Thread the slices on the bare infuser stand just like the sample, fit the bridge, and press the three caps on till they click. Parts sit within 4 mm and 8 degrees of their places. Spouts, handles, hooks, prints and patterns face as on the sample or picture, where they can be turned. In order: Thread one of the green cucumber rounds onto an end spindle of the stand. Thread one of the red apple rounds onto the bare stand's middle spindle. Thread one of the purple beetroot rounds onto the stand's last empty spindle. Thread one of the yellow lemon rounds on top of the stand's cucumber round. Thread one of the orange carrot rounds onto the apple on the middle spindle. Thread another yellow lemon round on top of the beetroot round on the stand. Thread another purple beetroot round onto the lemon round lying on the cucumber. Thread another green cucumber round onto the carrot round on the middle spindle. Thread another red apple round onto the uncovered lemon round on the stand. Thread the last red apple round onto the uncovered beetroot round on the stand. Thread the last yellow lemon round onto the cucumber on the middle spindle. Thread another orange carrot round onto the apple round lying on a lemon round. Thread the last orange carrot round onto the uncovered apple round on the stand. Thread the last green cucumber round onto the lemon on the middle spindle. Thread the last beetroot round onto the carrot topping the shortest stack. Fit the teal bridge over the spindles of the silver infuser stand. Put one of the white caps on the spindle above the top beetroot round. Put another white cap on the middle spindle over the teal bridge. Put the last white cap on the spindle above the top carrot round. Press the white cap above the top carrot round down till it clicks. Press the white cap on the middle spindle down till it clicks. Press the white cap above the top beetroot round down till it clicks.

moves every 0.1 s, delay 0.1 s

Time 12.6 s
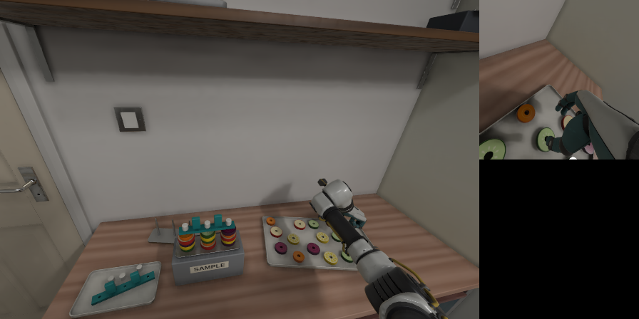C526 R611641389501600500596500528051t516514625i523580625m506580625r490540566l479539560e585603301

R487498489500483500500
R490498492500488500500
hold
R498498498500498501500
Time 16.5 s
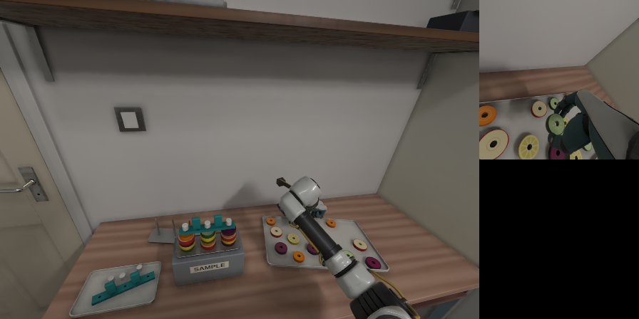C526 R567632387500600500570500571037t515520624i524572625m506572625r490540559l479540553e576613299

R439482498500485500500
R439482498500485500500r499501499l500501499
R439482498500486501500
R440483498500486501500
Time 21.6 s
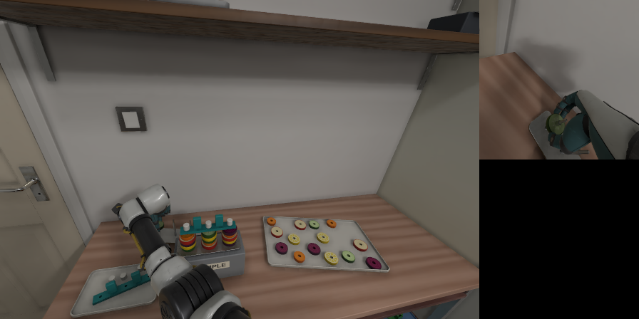C526 R427640384499600500461500592035t515521624i524571626m506571625r490543556l478542551e483597296

R500527498t501519496i499491498m500490497
R500521498
R500512499
Rt501516497i499494499m500492498r500500499
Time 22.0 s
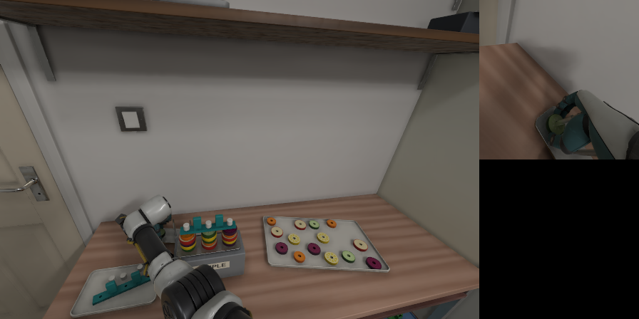C526 R427650384499600500461500592034t515521624i524570625m506570625r490543556l478542551e484598296

Rt501518496i499493498m500492497
Rt501519495i499492498m500491497
R501505498500500499500
Rt501519496
R501505497
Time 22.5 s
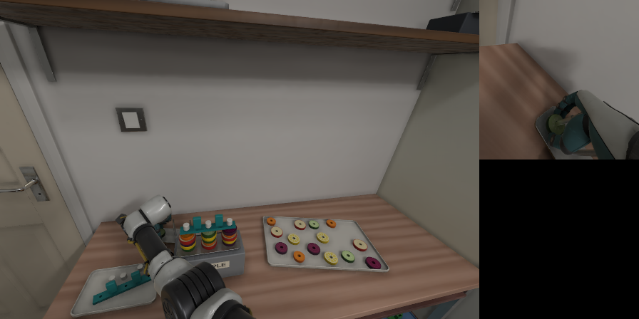C526 R427650384499600500461500592034t515521624i524569625m506570625r490543556l478541551e483597298

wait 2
R501501497t500510499i500496500m500496499
R501498497t500500499i500499500m500499500
R501497498t500498500i500502500m500502500
R500496498t500496500i500504500m500504500
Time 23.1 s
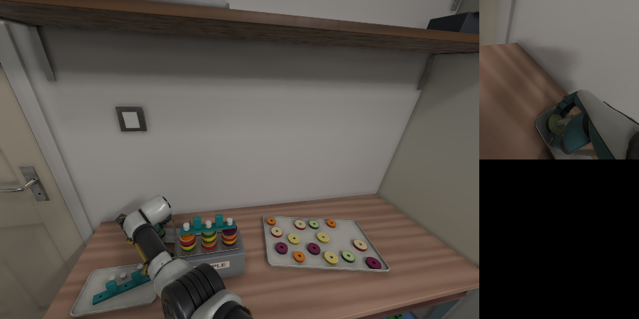C526 R427650384500600500461500592035t515520624i524570625m506571625r490543556l478541551e484598297

R500489498t500491500i500512500m500511500r500499502l500499501
R500480498t500490500i500513500m500511500r500497503l501497503
R500466498t500494500i500509500m500508500r500498506l500498505
R500455498t500499500i500503500r500499504
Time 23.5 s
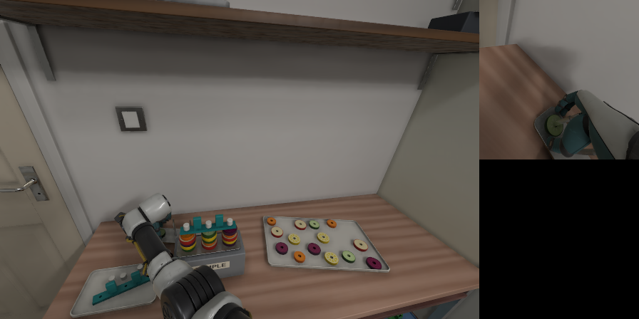C526 R428647383500600500461500592053t515512624i524580625m506580625r490542557l478540552e484598296

R500446499r500500503l500500502
R503446499500501500500r500500502l500501503
R518455502500504500500r500500502
R535467505500508500500r500500502
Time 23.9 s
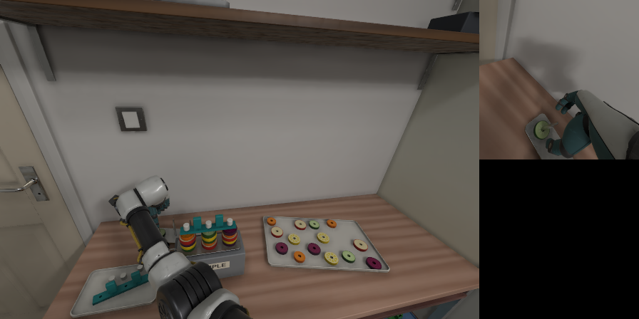C526 R428632383500600500461500592058t515510624i524583625m506583625r490541562l478539556e482595296

R551483506499511499500r500500502l501500501
R558490505499513500500r500500502
R561494503500513500500r500500502l501500501
R561493502500512500500l500499501
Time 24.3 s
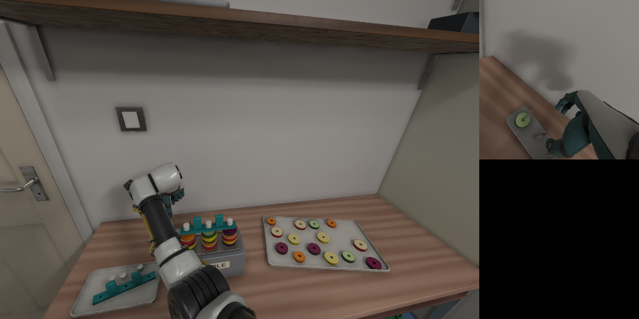C526 R444621386500600499474500596057t515511624i524583625m506583625r490540564l479540558e487601297

R560492501500512499500
R561492500500512499500
R561493500500512499500
R561493499500511499500
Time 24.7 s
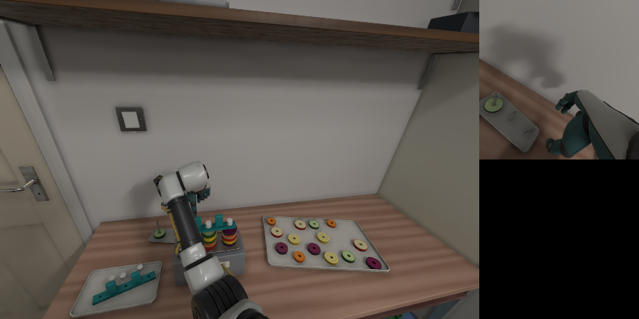C526 R465619387499600500488500599057t515511624i524583625m506583625r490540566l478539559e497610299

R561494500499512499500
R561497500499512500500
R561501501500513500500
R561505501500513499500
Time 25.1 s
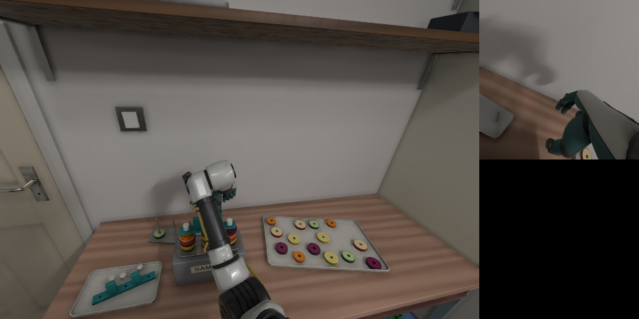C526 R491617387499600500505500600057t515511624i524583625m506583625r490540566l478539560e510616302

R560511501500513499500
R559515502500513500500
R556521502500512500500
R554524503500512500500
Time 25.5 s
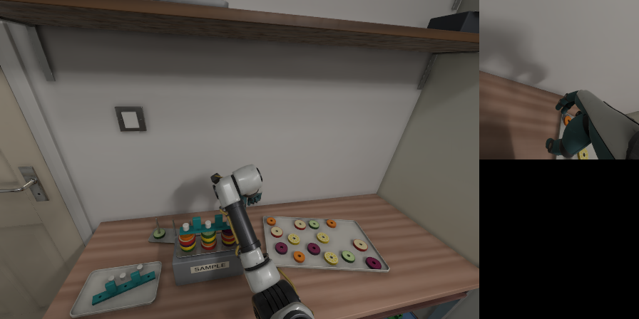C526 R511621388500600500520500598057t515511624i524583625m506583625r490540566l478539560e529621304

R551530503500511499500
R549533502500511499500
R543535501500510499500
R536533500500509500500
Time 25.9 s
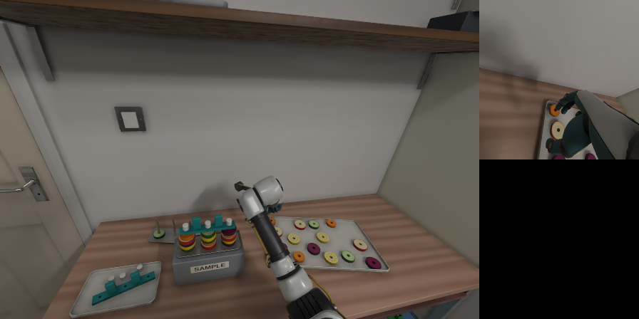C526 R533633389500600500536500593057t515511624i524583625m506583625r490540566l478539560e548624301

R524527499500507500500
R513519498500505500500
R505510498
hold
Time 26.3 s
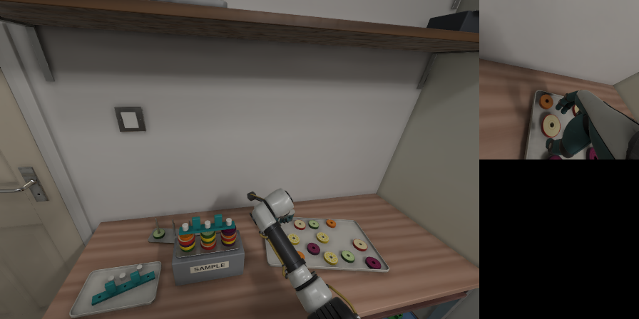C526 R544644390500600499545501589057t515511624i524583625m506583625r490540566l478539560e557625297

hold
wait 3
R499497499
hold
hold
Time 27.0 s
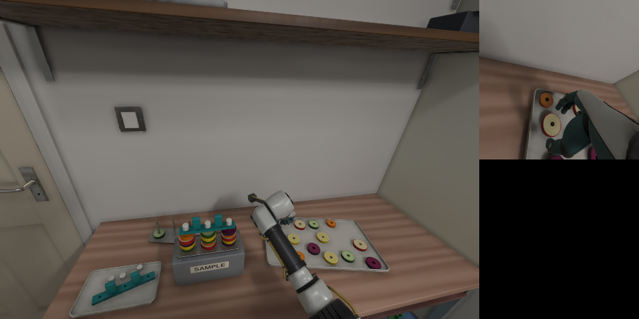C526 R544645390500600499546501589057t515511624i524583625m506583625r490540566l478539560e558625296

hold
R500503500
R500507500
R500512500
R500511499
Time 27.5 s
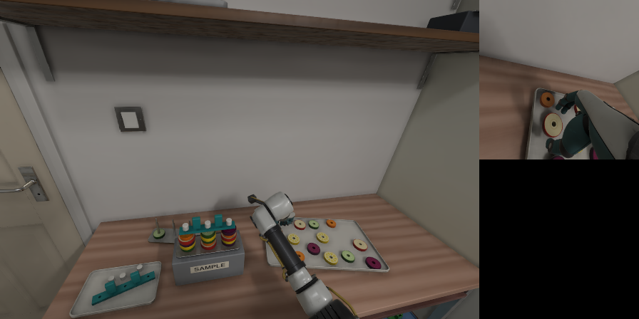C526 R544647390500600499546501589057t515511624i524583625m506583625r490540566l478539560e557625296

R500507499
hold
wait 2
R500499498t500505500i500495500m500495500
R500500499
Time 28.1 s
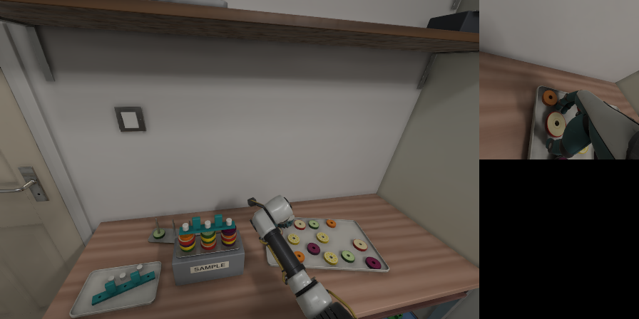C526 R544650390500600499546501589057t515511624i524583625m506583625r490540566l478539560e557626295

R500500499t500505500i500495500
Rt500504500i500495500m500496500
Rt500504500i500495500m500496500
R499497498t500504500i500495500m500496500
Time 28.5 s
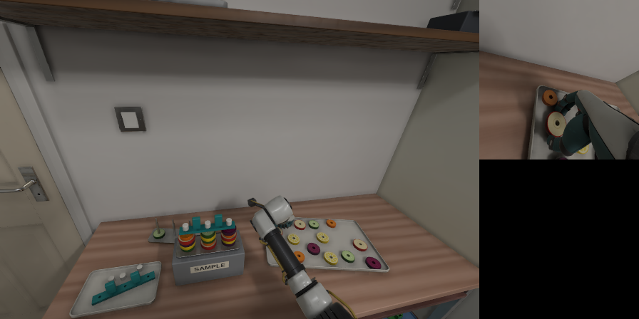C526 R544651390500600499546501589047t515516624i524578625m506578625r490540566l478539560e557626295

R499490498t501500500i500499500m501500500
R498481499t501505500i499498500m500499500
R494467499t501510499i499497499m500497499r500500497l501500497
R487457498501499500500t500512498i499495499m500495499
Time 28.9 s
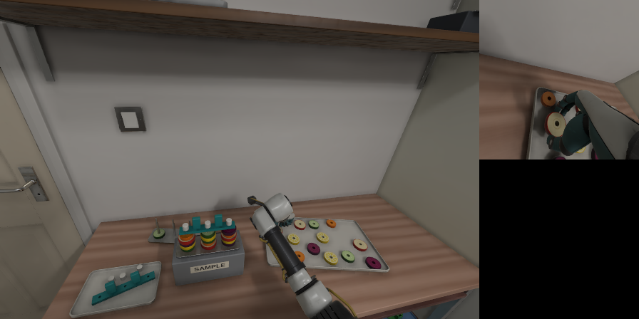C526 R544647390500600499546501589044t515517625i524575626m506576625r490540566l478539559e557626296

R474451496501498500500r500500497
R463453495500497500500t500511498i500493499m500493499r500500497l501501497
R453457495499496500500
R449462495499496500500r500500497
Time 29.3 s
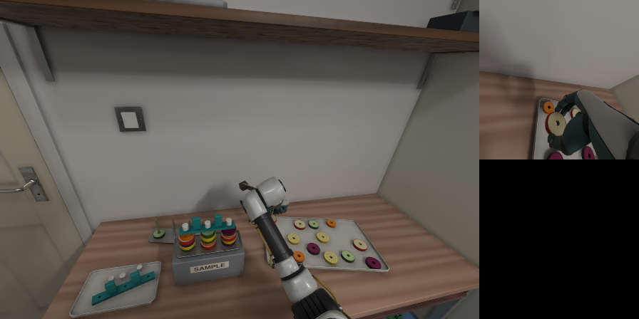C526 R536632389500600500544500590041t515519624i524575625m506576625r490540562l479539556e549623301

R446466495500496500500r500500497l500500498
R444470496500497500500
R442475496500497500500r500501497l500500498
R441480497500497500500
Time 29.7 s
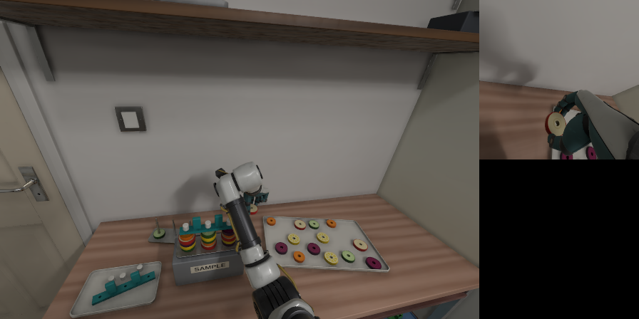C526 R516619388500600499540501592041t515519624i524574625m506575625r490540559l479540553e526619305

R439487497501497500500
R439493498501498500500r499501499l500501499
R438501497
R438506497500499500500
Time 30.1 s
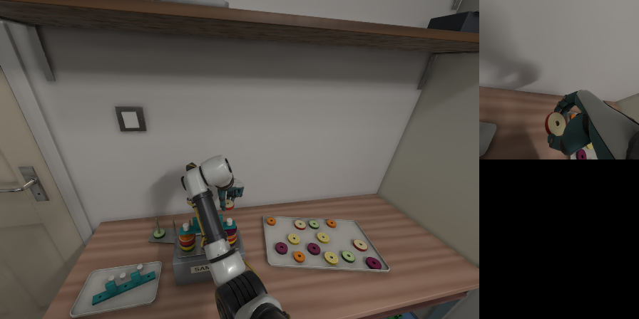C526 R491614387500600500537500593041t515519624i524574625m506575625r490541557l479540552e506612303

R439511496r500501499l500501499
R440513496500499500500
R440514494501498500500
R441513493501497501500
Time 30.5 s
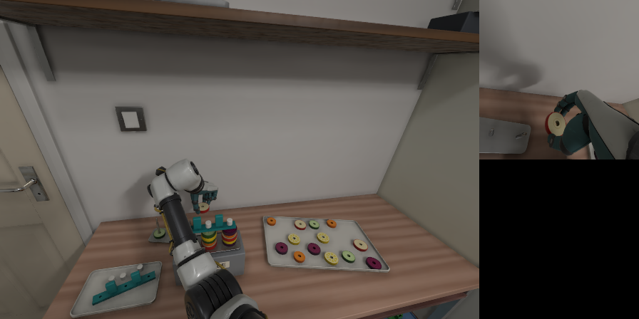C526 R468619386500600499536501593041t515519624i524574625m506575625r490542556l478542551e492606299

R444511492500496501500
R451508492500496501500
R463506492500497500500
R475505492501498500500
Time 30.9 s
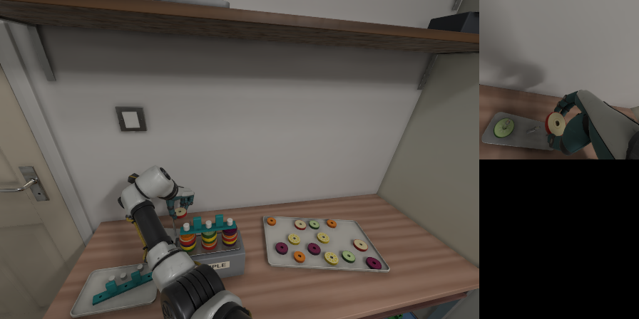C526 R448624384500600499531501595041t515519624i524574625m506575625r490542556l478542551e484598296

R488502495
hold
hold
R500498498
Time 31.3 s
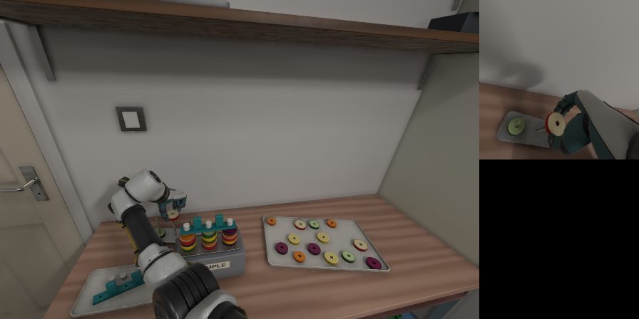C526 R443625383500600500530500595041t515519624i524574625m506575625r490542556l478542551e481595295

hold
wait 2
R500499498
hold
hold
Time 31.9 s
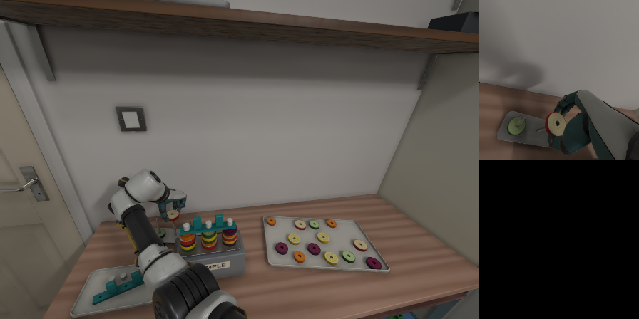C526 R443625383500600500530500595041t515519624i524574625m506575625r490542556l478542551e481596295

hold
R500503499
R499509499
R500515499
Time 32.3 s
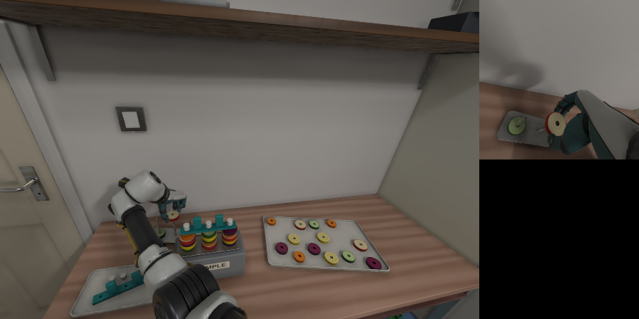C526 R443626383500600500530500595041t515519624i524574625m506575625r490542556l478542551e481596295

R500514499
R500509498
R500503498
hold
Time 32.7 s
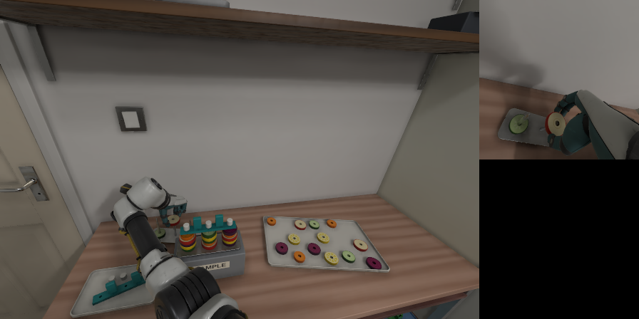C526 R443631383500600500530500595041t515519624i524574625m506575625r490542556l478542551e482597294

hold
hold
R500502500t501516497i499492499m500492498r500501500
R500506500t501518496i499491498m500491497
R500510500t501519496i499490498m500490497
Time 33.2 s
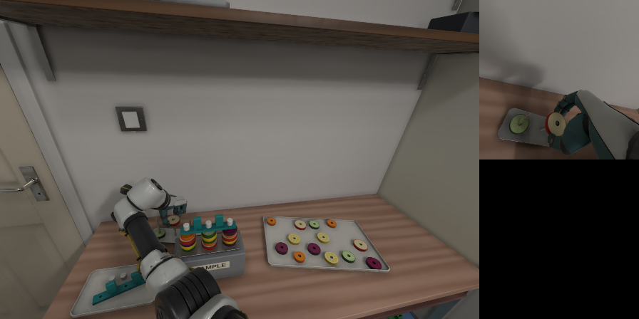C526 R443632383500600500530500595040t515519624i524574625m506575625r490543556l478542551e482598294

R500514499
R500520498
R500526498
R500531498
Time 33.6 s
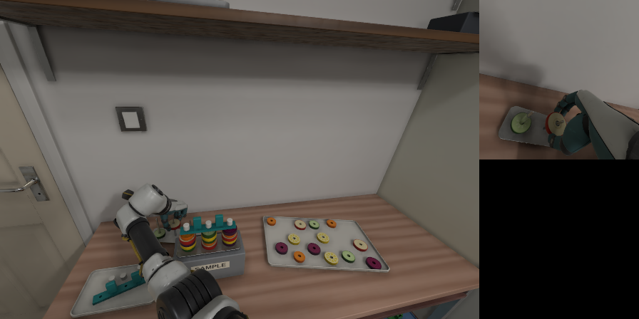C526 R443637383500600500530500595039t514519624i524573625m507574625r490543556l478542551e482599294

R500532498
R500528498
R500522498
R500513498
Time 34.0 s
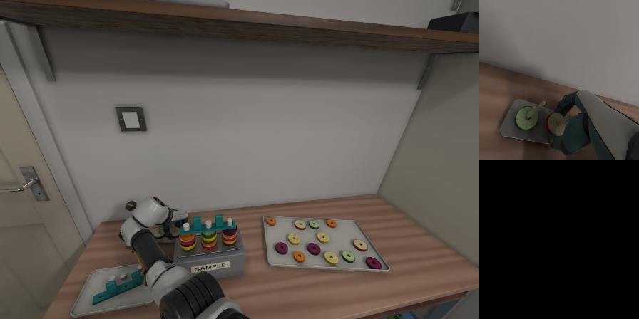C526 R443649383500600500530500595039t514519624i524573625m507574625r490543556l478542551e483600294

hold
R500504498
hold
hold
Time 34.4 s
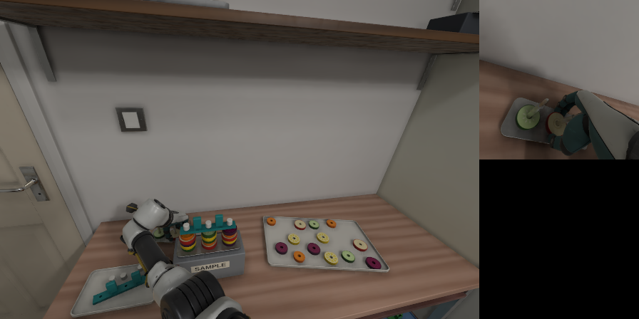C526 R443650384500600500530500595039t514519624i524573625m507574625r490543556l478542551e484600295

R500500498t501510499i499496500m500495499
R500497497t501500500i500499500m500499500
Rt500498500i500502500m500502500
R500496497t500496500i500504500m500504500
R500489498t500495500i500507500m500506500r500499502l500499501
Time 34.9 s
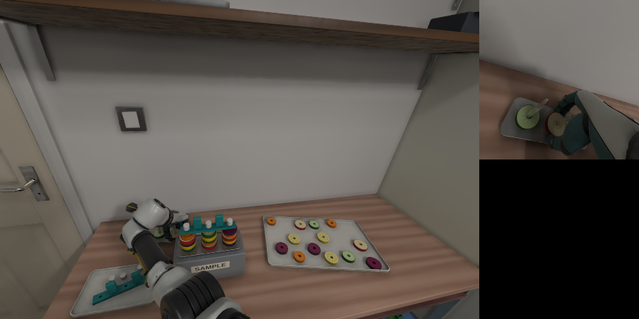C526 R443650383500600500530500595042t515518624i524574625m507575625r490543556l478542551e484601294

R500479498t500495500i499507500m500506500r500500504l501498505
R500465499t500497500i499504500m500503500r500499504l500499504
R500454499r500498506l501498504
R500446499t501500500r500498505l500499504
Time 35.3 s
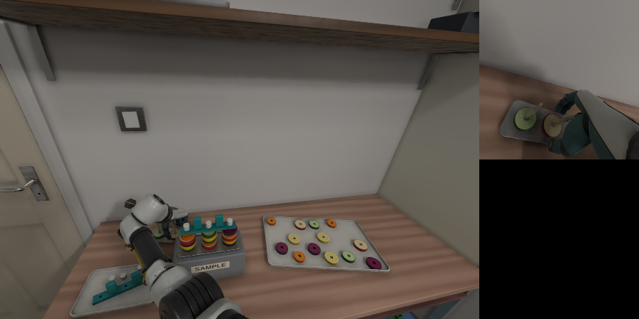C526 R443646383500600500530500595054t514513624i524581625m507581625r490543559l478540553e483600294

R503445499r500500503l501499504
R517452502r500500502
R534462506500499500500r500500502
R551475509l500500501
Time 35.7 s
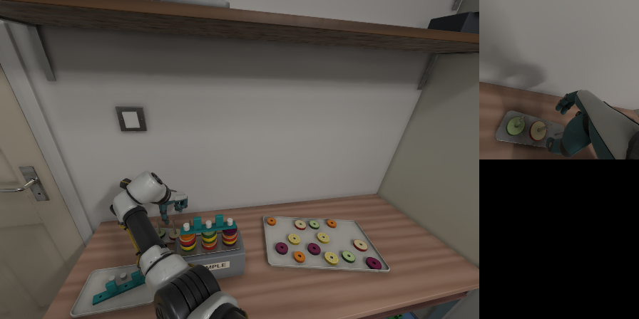C526 R444627383500600500530500595054t515512624i523581625m507581625r490541564l479539558e482596295

R558483509500498500500r500499501
R561488509500498500500
R561490508500497500500
R561492506
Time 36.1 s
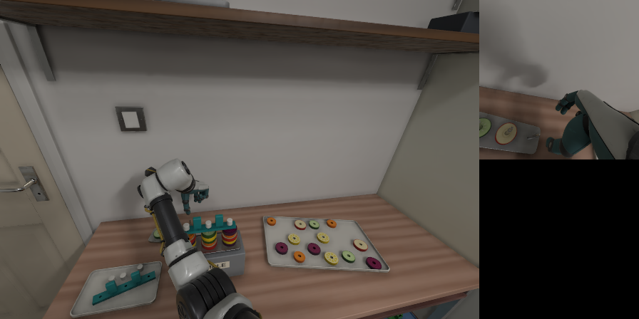C526 R465617387499600500528500596054t515512624i523581625m507581625r490540566l479539559e491604299

R561494504499497499500
R562497501
R562500499500497500500
R561506494
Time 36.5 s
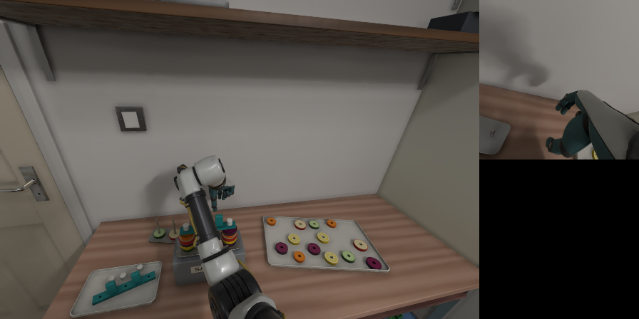C526 R486615389500600500525500597054t515512624i523581625m507581625r490540566l479539559e505611303

R560510490500498500500
R558515486
R556520484
R553524482
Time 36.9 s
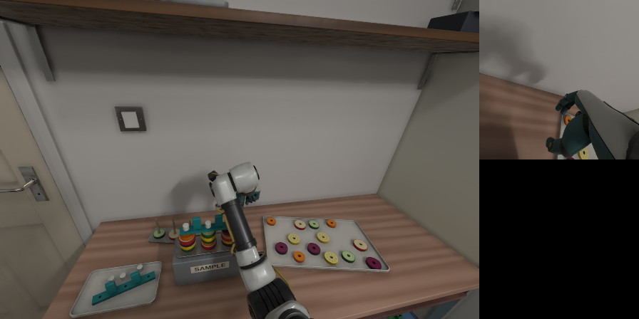C526 R509619387499600500522500598054t515512624i523581625m507581625r490540566l479539559e527620303

R552527479
R550530477500501500500
R546532476
R539532477
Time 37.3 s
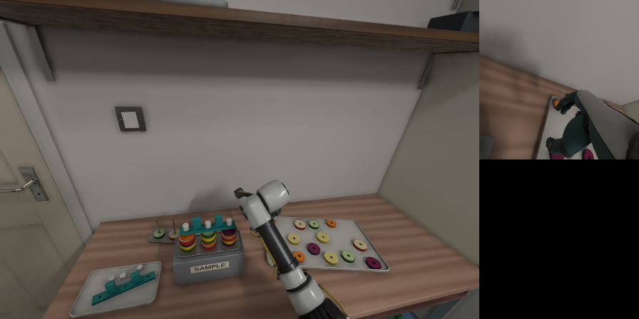C526 R531630379500600500522500598054t515512624i523581625m507581625r490540566l479539559e556626295

R532530479
R522526483
R513519489500499500500
R505510494
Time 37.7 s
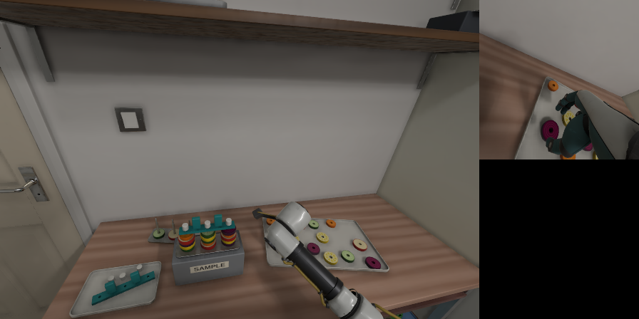C526 R544642372500600500522500598054t515512624i523581625m507581625r490540566l479539559e582620285

hold
hold
hold
hold
hold
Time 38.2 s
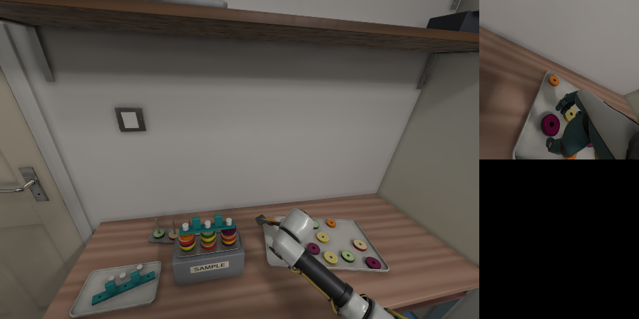C526 R546645370500600500521501598054t515512624i523581625m507581625r490540566l479539559e586619283

R500499500
hold
hold
R499498500
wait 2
R498503499
R497507499
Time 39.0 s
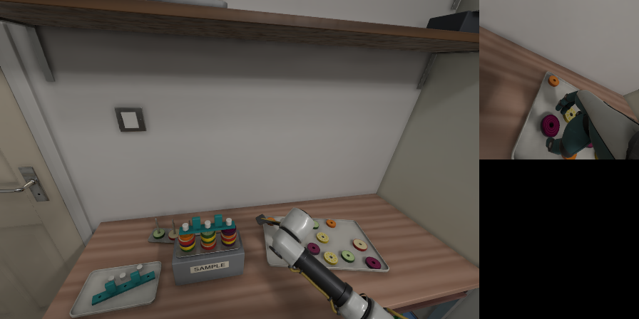C526 R546645371500600500521501598054t515512624i523581625m507581625r490540566l479539559e586619283

R497511499
R498511499
R499508499
hold
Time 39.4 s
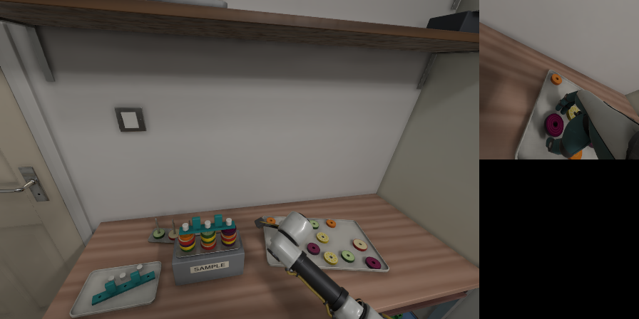C526 R545649371500600499521501598054t515512624i523581625m507581625r490540566l479539559e583622281

hold
hold
R499499499t500505500i500495500m499495500
R499500499
Rt500505500i500495500m500495500
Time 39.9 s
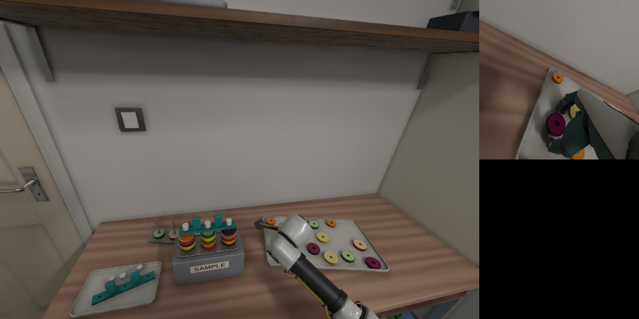C526 R545650371500600500521501598053t515513624i523581625m507580625r490540566l479539559e582623281

Rt500504500i500495500m500495500
Rt500504500i500495500m500495500
R500497499t500499500i500495500m500501500
R500490499t500501500i501500500m500499500
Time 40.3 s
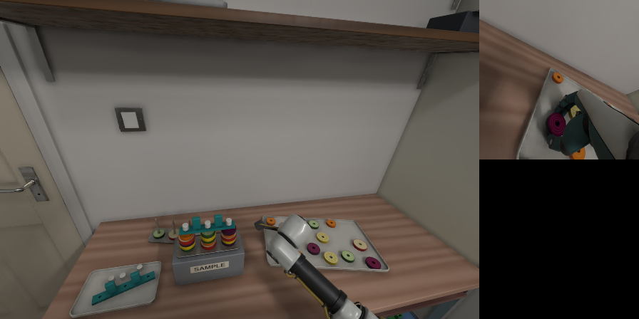C526 R545651371500600500521501598043t515517624i523574625m506575625r490540566l479539559e582623281

R498481500t500506499i500499499m500498499r500500499l500500499
R493467503500502500500t501512499i500497500m500495499r500500497l501500498
R486458508500505500500t501513498i499495499m500494498l501500497
R474456514500509500500t501511499m500494499r500500497
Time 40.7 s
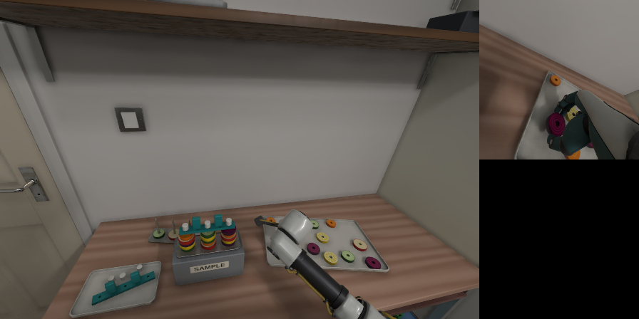C526 R544645371500600500522500598042t515518624i524574625m506575625r490540565l479539559e583621283

R464460519500511499500t500511499i499493499m500493499r500500497l501501497
R455462523500511499500t500511498r500500497
R452464523500509499500r500500497l500500498
R450464522500508500500t501512498r500500497l500500498
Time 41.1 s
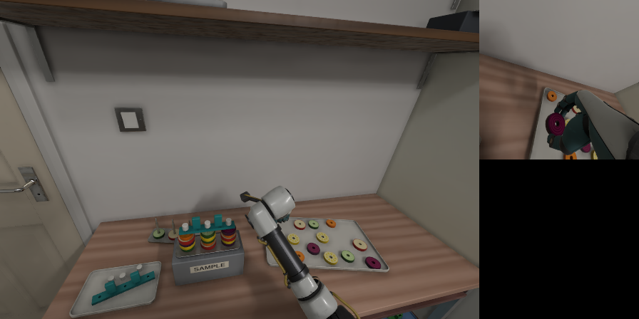C526 R533630378500600500534500594040t515518625i524573625m506574625r490540561l479539555e554627295

R449465519500507500500
R447468516500508500500
R444473512500508499500r499501498l500501498
R441481507500510499500
